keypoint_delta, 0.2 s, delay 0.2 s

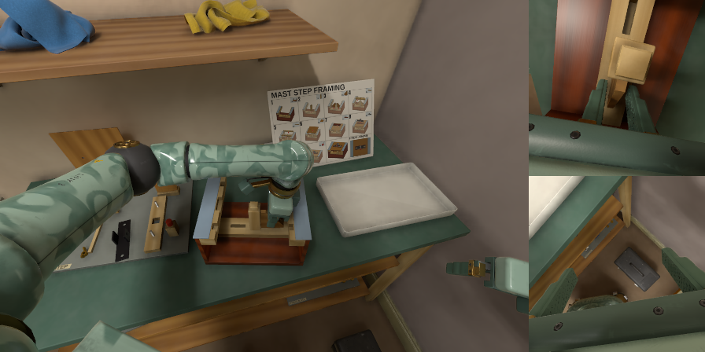R 417 443 159, 14 91 40, 94 1 -34, 110. L 18 512 342, -18 98 1, 2 0 100, 25. Base. Head 20 46. Camera 586, 0 72 69, 100 0 0

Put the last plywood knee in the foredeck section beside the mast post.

R500500500 L500495500501501500501501500 B500500500
